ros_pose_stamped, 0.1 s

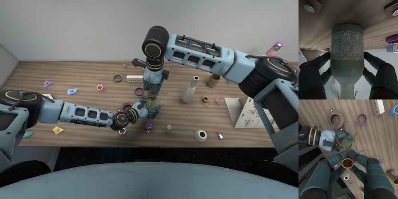R 435 -18 229, 0 0 -100, 89 -45 0, 0, tips 19 -8 131, 19 8 131, -19 9 131, -19 -11 131. L 437 -19 74, 60 -67 -44, 74 67 0, 66, tips 19 39 131, 19 -43 131, -19 -37 131, -19 34 131. Base. Head 0 60. Camera 118 1 683, 50 0 -87, 0 -100 0
right_pose: {position: {x: 0.4351, y: -0.0181, z: 0.2294}, orientation: {x: 0.850, y: 0.526, z: 0.000, w: 0.001}}
right_gripper: {position: 0.0000}
right_thumb: {thumb_x: 0.0193, thumb_y: -0.0079, thumb_z: 0.1314}
right_index: {index_x: 0.0186, index_y: 0.0079, index_z: 0.1306}
right_middle: {middle_x: -0.0186, middle_y: 0.0091, middle_z: 0.1309}
right_ring: {ring_x: -0.0186, ring_y: -0.0107, ring_z: 0.1305}
left_pose: {position: {x: 0.4366, y: -0.0188, z: 0.0745}, orientation: {x: 0.345, y: 0.776, z: -0.214, w: 0.483}}
left_gripper: {position: 0.0664}
left_thumb: {thumb_x: 0.0187, thumb_y: 0.0393, thumb_z: 0.1305}
left_index: {index_x: 0.0186, index_y: -0.0432, index_z: 0.1307}
left_middle: {middle_x: -0.0186, middle_y: -0.0372, middle_z: 0.1309}
left_ring: {ring_x: -0.0186, ring_y: 0.0337, ring_z: 0.1308}
base: {forward: 0.0000, left: 0.0000, turn_left: 0.000}
head: {pan: 0.001, tilt: 1.050}

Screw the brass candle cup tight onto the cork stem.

right_pose: {position: {x: 0.4351, y: -0.0184, z: 0.2289}, orientation: {x: 0.965, y: 0.263, z: -0.002, w: 0.001}}
right_thumb: {thumb_x: 0.0190, thumb_y: -0.0061, thumb_z: 0.1308}
right_index: {index_x: 0.0186, index_y: 0.0083, index_z: 0.1306}
right_middle: {middle_x: -0.0186, middle_y: 0.0087, middle_z: 0.1303}
right_ring: {ring_x: -0.0186, ring_y: -0.0097, ring_z: 0.1306}
left_pose: {position: {x: 0.4377, y: -0.0189, z: 0.0722}, orientation: {x: 0.344, y: 0.776, z: -0.214, w: 0.484}}
left_gripper: {position: 0.0514}
left_thumb: {thumb_x: 0.0186, thumb_y: 0.0043, thumb_z: 0.1225}
left_index: {index_x: 0.0186, index_y: 0.0088, index_z: 0.1117}
left_middle: {middle_x: -0.0186, middle_y: 0.0118, middle_z: 0.1099}
left_ring: {ring_x: -0.0186, ring_y: -0.0113, ring_z: 0.1108}
base: {forward: 0.0000, left: -0.0001, turn_left: 0.000}
head: {pan: 0.001, tilt: 1.049}
